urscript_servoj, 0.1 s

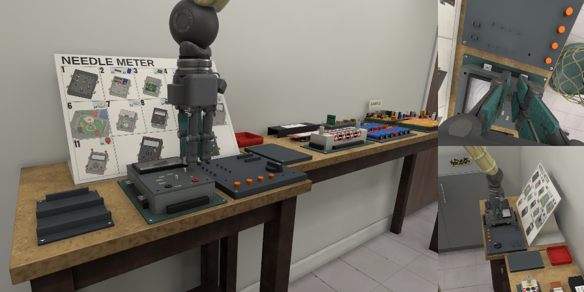R joints 148 2 9 119 -12 -31 124, 639 -161 67, 0 0 -100, -95 30 0, 14. Torso joints 537. Camera 268 216 219, 61 -75 -26, -77 -64 2
servoj([2.5865, 0.0307, 0.1496, 2.0719, -0.2101, -0.5365, 2.1687])
rq_move(224)
set_torso([0.537])

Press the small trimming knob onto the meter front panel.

servoj([2.5801, 0.0279, 0.1525, 2.0663, -0.2063, -0.5326, 2.1683])
rq_move(255)
